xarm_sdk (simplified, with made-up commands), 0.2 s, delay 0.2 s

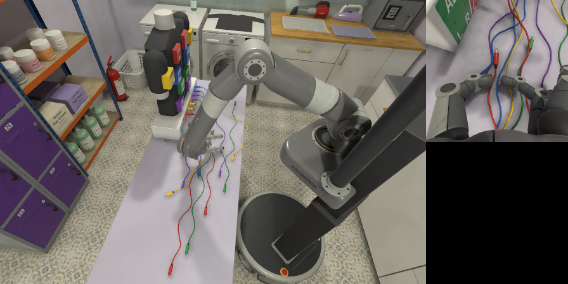R 507 321 15, 48 -42 -77, -50 -85 15, 13, tips 0 -19 158, 30 125 157, 0 17 160, -30 122 159. Base. Camera -99 689 887, 51 -39 -76, -58 -82 3
arm.set_servo_cartesian([507.5, 320.9, 15.0, 169.0, -38.0, -23.6])
arm.set_gripper_position(72)
arm.move_thumb(0.0, -19.0, 157.9)
arm.move_index(30.3, 124.5, 157.0)
arm.move_middle(0.0, 17.2, 160.0)
arm.move_ring(-30.3, 122.1, 159.3)
base.move(0.0, 0.0, 0.0)

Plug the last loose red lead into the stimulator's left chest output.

arm.set_servo_cartesian([526.0, 310.0, 9.3, 169.3, -37.9, -23.7])
arm.move_thumb(0.0, -19.4, 158.0)
arm.move_index(30.3, 124.4, 157.2)
arm.move_middle(0.0, 17.4, 159.7)
arm.move_ring(-30.3, 125.7, 155.8)
base.move(-0.1, 0.0, 0.0)
